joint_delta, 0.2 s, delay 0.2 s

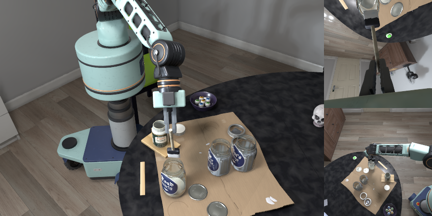R joints 77 56 19 57 -46 39 52, 290 -807 288, 0 -60 -80, 100 -6 4, 8. Torso joints 165. Camera 279 -1397 861, -1 78 -62, 100 -2 -5

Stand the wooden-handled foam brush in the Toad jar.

R486503477502472475504492
